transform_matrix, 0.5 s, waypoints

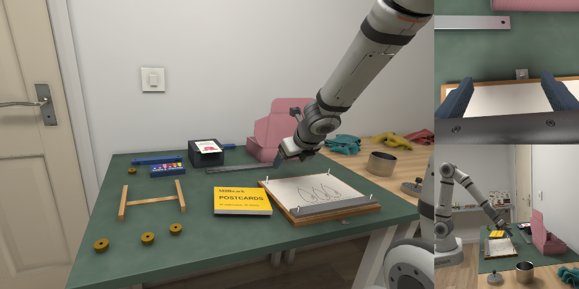R 503 -168 86, 55 -23 -80, -16 -97 17, 86. Camera 28 328 376, 84 -41 -35, -43 -90 4
matrix: 0.820 -0.157 0.551 0.503 -0.031 -0.973 -0.230 -0.168 0.572 0.172 -0.802 0.086; gripper: 0.086

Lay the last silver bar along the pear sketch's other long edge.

matrix: 0.638 -0.628 0.446 0.552 -0.406 -0.766 -0.498 -0.150 0.654 0.137 -0.744 0.090
